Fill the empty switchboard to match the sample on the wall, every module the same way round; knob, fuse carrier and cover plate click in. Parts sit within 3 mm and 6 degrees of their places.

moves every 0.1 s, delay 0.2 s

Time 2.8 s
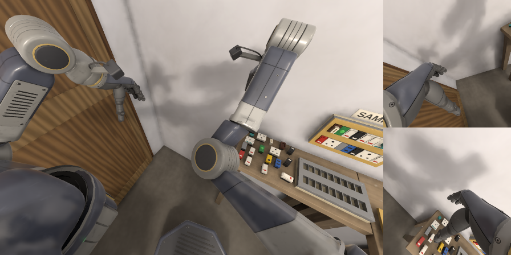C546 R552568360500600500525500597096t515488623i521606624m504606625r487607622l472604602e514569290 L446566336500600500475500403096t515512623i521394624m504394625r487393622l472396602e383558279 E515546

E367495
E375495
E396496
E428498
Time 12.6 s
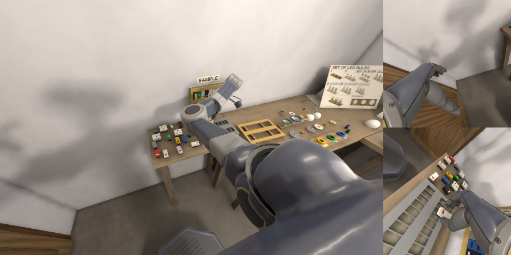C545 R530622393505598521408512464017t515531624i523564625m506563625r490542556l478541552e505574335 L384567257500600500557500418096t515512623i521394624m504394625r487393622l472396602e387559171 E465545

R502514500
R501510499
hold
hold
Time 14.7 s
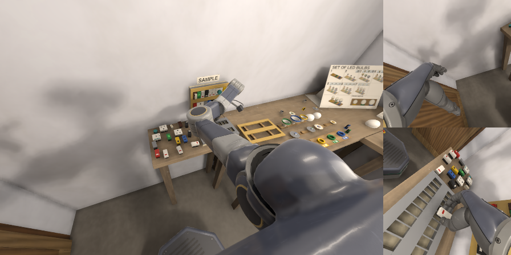C545 R533630395506597522408513464017t515531624i523564625m506563625r490542556l478541552e510577337 L384567257500600500557500418096t515512623i521394624m504394625r487393622l472396602e387559171 E465545

R501501496
R500501496
R499501498499499501500
R500502500496499503500
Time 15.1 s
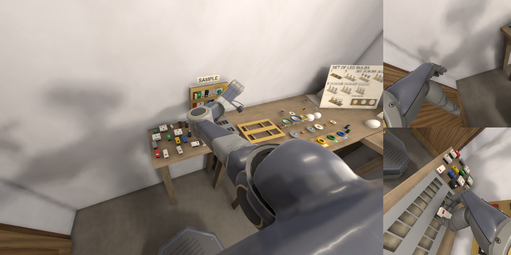C545 R533630394505597522408513464017t515531624i523564625m506563625r490542556l478541552e510578337 L384567257500600500557500418096t515512623i521394624m504394625r487393622l472396602e387559171 E465545

R503502502494500505500
R504504503493501506500
R504504502493500506500
R503504501496500504500
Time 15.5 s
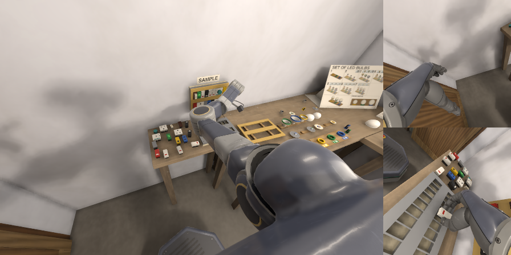C545 R533631395501599517408508463017t514531624i523563625m506563625r490542556l478541552e514577338 L384567257500600500557500418096t515512623i521394624m504394625r487393622l472396602e387559171 E465545

hold
hold
R501500500
R501497500501500499500
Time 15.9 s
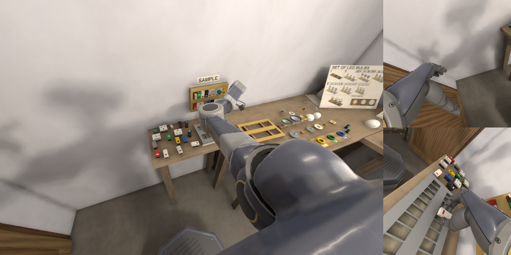C545 R534631395495599511407500463017t515531624i523563625m506563625r490542556l478541552e520576341 L384567257500600500557500418096t515512623i521394624m504394625r487393622l472396602e386559172 E465545

R500496499504500497500
R498495497507500494500 L501499499
R498495496507500493500
R498496496506500495500e482500493
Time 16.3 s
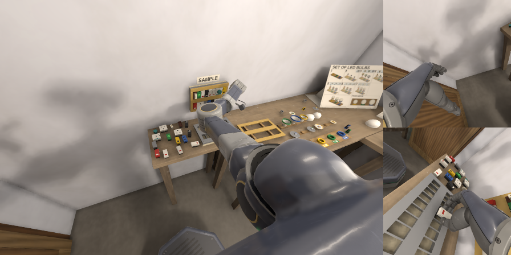C545 R534630395498599513407503463017t515531624i523563625m506563625r490542556l478541552e517576339 L384567257500600500557500418096t515512623i521394624m504394625r487393622l472396602e386559171 E465545

R499498498504500497500
hold
hold
hold
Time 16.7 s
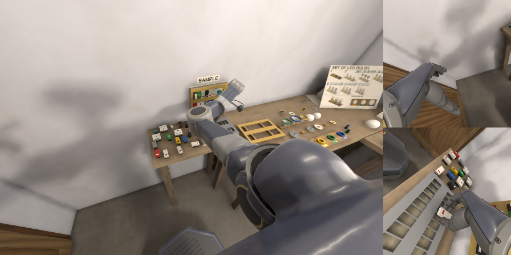C545 R533629394505597522408513464017t515531624i523563625m506563625r490542556l478541552e510577337 L384567257500600500557500418096t515512623i521394624m504394625r487393622l472396602e387559171 E465545

hold
Ri500493498m499492498r500501499l500501499
hold
hold
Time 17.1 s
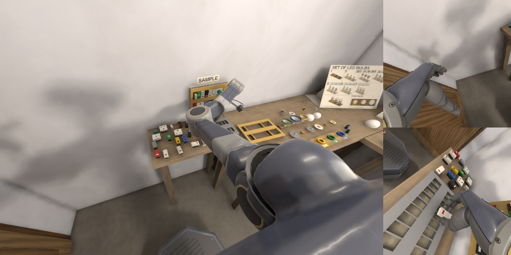C545 R533629394506597522408514464017t515531624i523563625m506563625r490542556l478541552e509577337 L384567257500600500557500418096t515512623i521394624m504394625r487393622l472396602e387559171 E465545

hold
hold
R502501500
R502503501501501501500
R502504501501502501500
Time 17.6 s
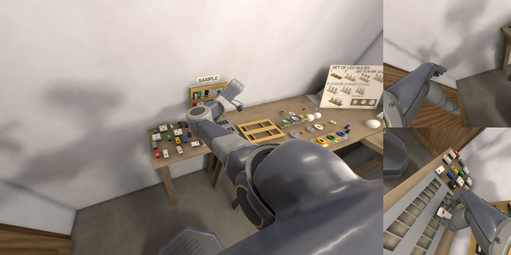C545 R533629394506597522408514464017t515531624i524563625m506563626r490543555l478542551e509577337 L384567257500600500557500418096t515512623i521394624m504394625r487393622l472396602e387559171 E465545

R501503500
R501501497
R501500494
R499501495
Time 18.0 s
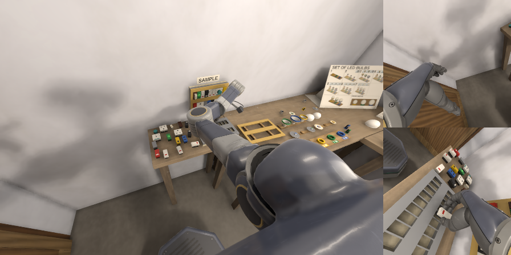C545 R534631395505597523407513465017t515531624i524563625m506563626r490543555l478542551e510577337 L384567257500600500557500418096t515512623i521394624m504394625r487393622l472396602e387559171 E465545

R498501498499500501500
R500501500496500503500
R502502503494500505500
R504503504493500506500
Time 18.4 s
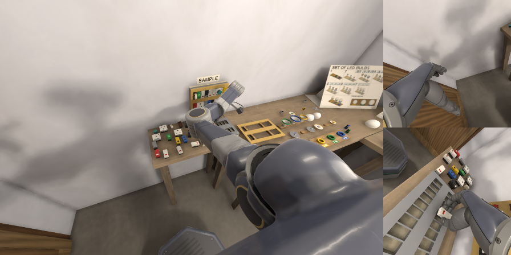C545 R533631394505597522407513465017t515531624i524563625m506563626r490543555l478542551e509578336 L384567257500600500557500418096t515512623i521394624m504394625r487393622l472396602e387559171 E465545

R504504504493500506500
hold
R501504501499500501500
hold
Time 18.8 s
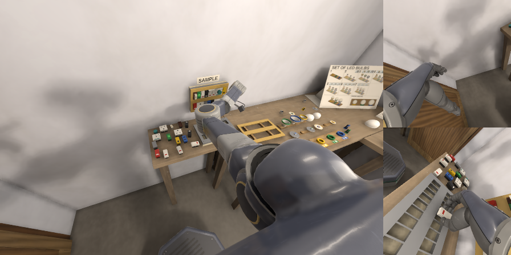C545 R534631395497599512407501464017t515531624i524563625m506563626r490543555l478542551e518576340 L384567257500600500557500418096t515512623i521394624m504394625r487393622l472396602e387559172 E465545

hold
R501500500
R501497500501500499500
R500496499504500497500
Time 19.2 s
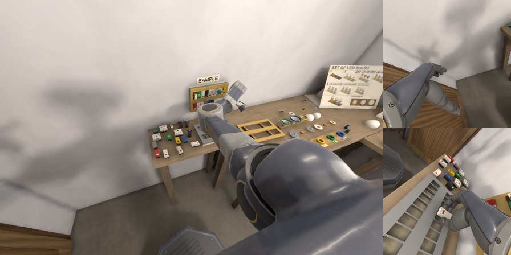C545 R534631395496599511407500464017t515531624i524563625m506563626r490543555l478542551e519576341 L384567258500600500557500418096t515512623i521394624m504394625r487393622l472396602e387559172 E465545

R498495497507500494500t503516495m500491496
R498495496508500493500
R498496496506500495500
R499498498503500497500e490499496
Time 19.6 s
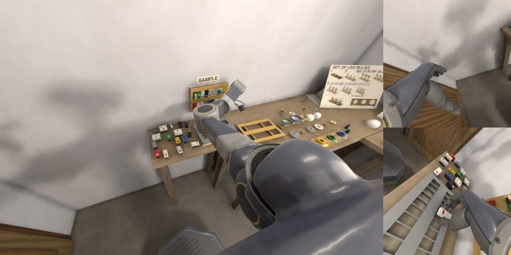C545 R533630395500599517407506465017t515531624i524563625m506563626r490543555l478542551e514576338 L384567257500600500557500418096t515512623i521394624m504394625r487393622l472396602e386559171 E465545

hold
hold
R501500499
hold
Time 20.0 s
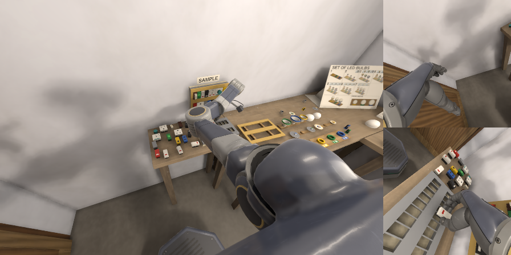C545 R533629394506597523407514465017t516531624i524563625m506562625r490543555l478542551e509577336 L384567257500600500557500418096t515512623i521394624m504394625r487393622l472396602e387559171 E465545

hold
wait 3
R501501501501499500500
R501503503501498500500t500516495i498492497m500492497
R501504502
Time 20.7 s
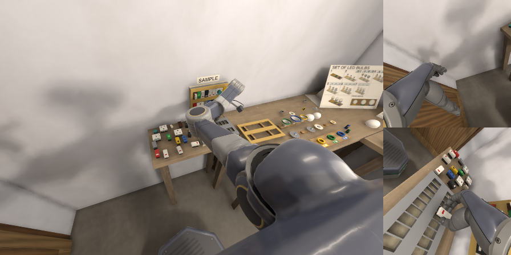C545 R533629394506597523407513465017t516531624i524563625m506562625r490543555l478542551e509577336 L384567257500600500557500418096t515512623i521394624m504394625r487393622l472396602e387559171 E465545

R501503500
R501501497
R501500494
R499500495
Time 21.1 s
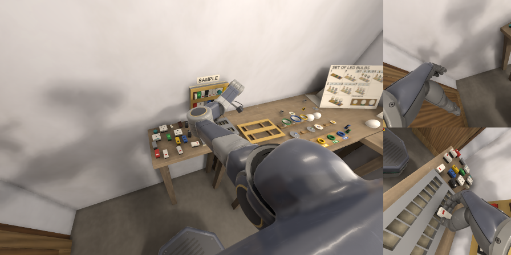C545 R533631395505597523408514464017t515531624i523563625m507562626r490543555l478542551e510578337 L384567257500600500557500418096t515512623i521394624m504394625r487393622l472396602e387559171 E465545

R498500498499500501500
R500501500496500504500
R503502502494500506500
R504503504493500506500
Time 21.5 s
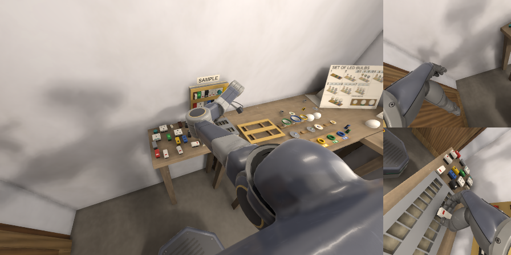C545 R533631394505597523408513464017t515530624i523563624m507563626r490543555l478542551e509578336 L384567257500600500557500418096t515512623i521394624m504394625r487393622l472396602e387559171 E465545

R504504504494500505500
R502504502496500503500
hold
hold
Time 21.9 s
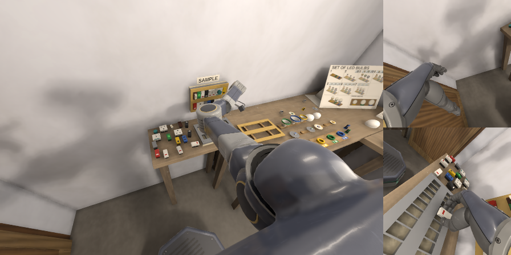C545 R533631395496599513407502463017t515530624i523563624m507562625r490543555l478542551e518576340 L384567257500600500557500418096t515512623i521394624m504394625r487393622l472396602e387559172 E465545

R501500500
R501497500501500499500t503516495i499494498m499492497
R500495499504500497500
R499494497507500494500
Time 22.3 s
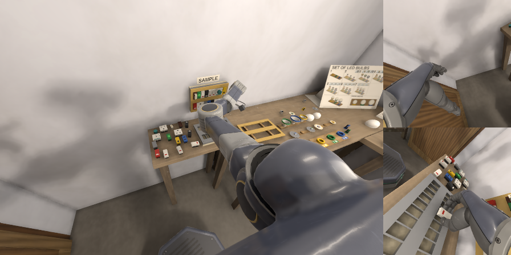C545 R534631395496599512407500463017t515530624i523563624m507562625r490543555l478542551e519576340 L384567257500600500557500418096t515512623i521394624m504394625r487393622l472396602e387559172 E465545

R498496496508500494500
R498497496507500495500e481500493
R499498498e490499496
R500499500501500499500t500516495i499492498e497501498
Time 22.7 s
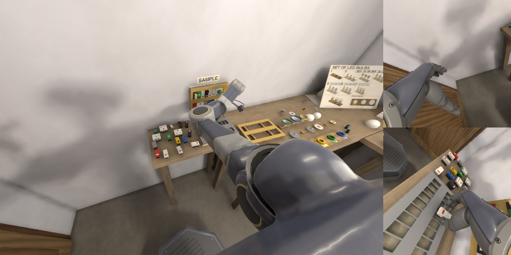C545 R533629395503598522408511463017t516531624i523564624m506562625r490543555l478542551e512577338 L384567257500600500557500418096t515512623i521394624m504394625r487393622l472396602e387559171 E465545

hold
R501500499
hold
hold
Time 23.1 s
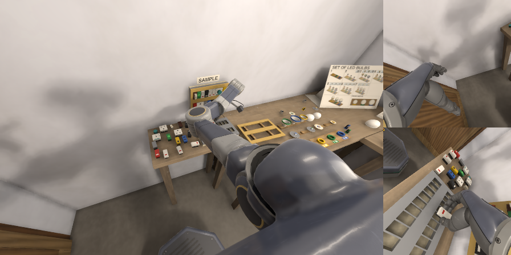C545 R533629395505597524408514464017t516531624i523563625m506562625r490543555l478542551e509577336 L384567257500600500557500418096t515512623i521394624m504394625r487393622l472396602e387559171 E465545

hold
R501500499
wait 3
R505500500
R509501502500499499500
R507502502
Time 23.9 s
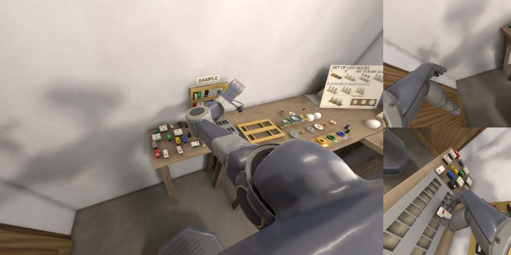C545 R533629394505597524408513464017t516531624i523563625m506562625r490543555l478542551e509577336 L384567257500600500557500418096t515512623i521394624m504394625r487393622l472396602e387559171 E465545

R503502501
R501502500
R500502499
R500501497
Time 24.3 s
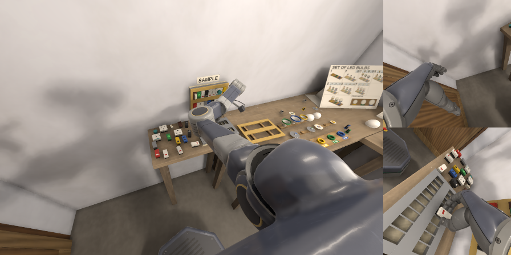C545 R535630395505597524408514463017t516531624i523563625m506562625r490543555l478542551e511577337 L384567257500600500557500418096t515512623i521394624m504394625r487393622l472396602e386559171 E465545

R501500496
R500500496
R499501498499500501500
R500501500496500503500
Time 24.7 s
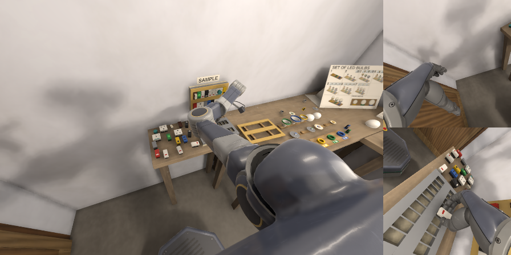C545 R535631395505597524408514463017t515531624i523563625m506562625r490543555l478542551e511578337 L384567257500600500557500418096t515512623i521394624m504394625r487393622l472396602e387559171 E465545

R503501501494500505500
R504502502493500506500
R504503502493500506500t500516496i500493498
hold
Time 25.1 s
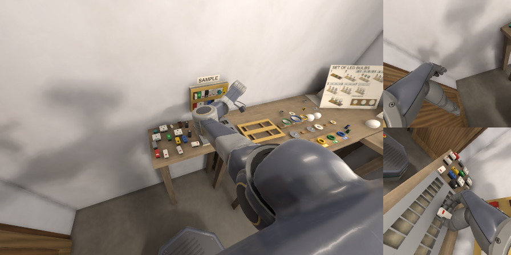C545 R535632395500598518408507462017t515531624i523563625m506562625r490543555l478542551e515577338 L384567257500600500557500418096t515512623i521394624m504394625r487393622l472396602e387559171 E465545

hold
hold
R501503499t500512497i499495499m500494498
R501507499t500504499i500498499m500498499
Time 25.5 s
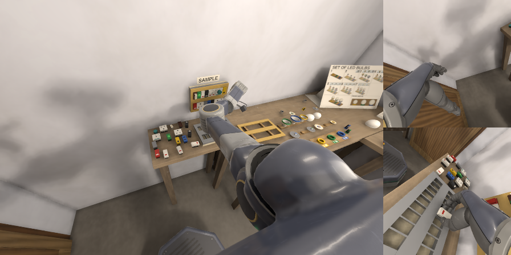C545 R536632395496599513408501462017t515530625i524563625m506562625r490543555l478542551e521576340 L384567257500600500557500418096t515512623i521394624m504394625r487393622l472396602e387559171 E465545

R501506499t500499500i500501500m500501500
Rt500498500i500502500m500502500
Rt500497500i500503500m500503500
R501498499t500496500i500504500m500504500
